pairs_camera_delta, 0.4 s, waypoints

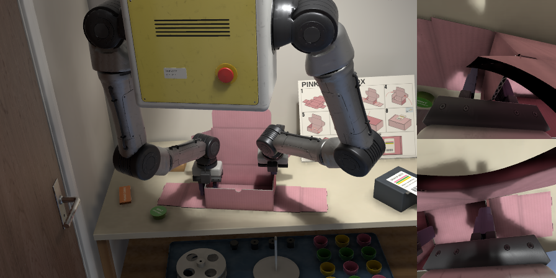R 218 96 1720, 15 53 83, 98 2 -19, 0. L 3 173 1761, 8 87 48, 98 1 -18, 34. Base. Camera 1028, -7 -87 -48

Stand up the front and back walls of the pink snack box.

R: position x=+6 y=-2 z=-16 rotation rx=-3.7 ry=+0.0 rz=+0.5 grip=+1 | L: position x=+0 y=+5 z=+1 rotation rx=+0.0 ry=+0.0 rz=+0.1 grip=-34
